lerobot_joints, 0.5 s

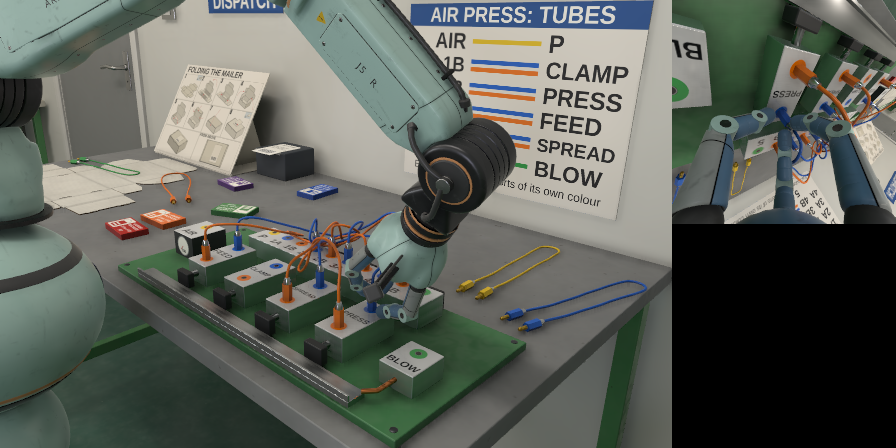R joints 73 56 79 30 75 -155, 211 -448 65, 26 52 -81, 35 73 58, 19, tips 0 -20 147, 9 12 144, -15 10 146. Torso joints 292. Base. Camera -382 -778 406, 78 52 -34, 55 -83 0
{"j1.pos": 73.4, "j2.pos": 56.0, "j3.pos": 78.6, "j4.pos": 30.2, "j5.pos": 74.9, "j6.pos": -155.4, "grip.pos": 14, "thumb_x.pos": 0.0, "thumb_y.pos": -20.0, "thumb_z.pos": 147.0, "index_x.pos": 8.6, "index_y.pos": 11.9, "index_z.pos": 143.8, "middle_x.pos": -15.4, "middle_y.pos": 9.9, "middle_z.pos": 145.7, "t1.pos": 292.1, "forward.pos": 0.0, "left.pos": 0.0, "turn_left.pos": 0.0}

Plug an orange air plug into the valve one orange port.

{"j1.pos": 74.8, "j2.pos": 54.6, "j3.pos": 75.4, "j4.pos": 28.9, "j5.pos": 79.4, "j6.pos": -154.0, "grip.pos": 18, "thumb_x.pos": 0.0, "thumb_y.pos": -22.0, "thumb_z.pos": 147.0, "index_x.pos": 17.5, "index_y.pos": 11.0, "index_z.pos": 146.6, "middle_x.pos": -17.2, "middle_y.pos": 10.5, "middle_z.pos": 146.9, "t1.pos": 292.3, "forward.pos": -0.1, "left.pos": -0.1, "turn_left.pos": 0.0}
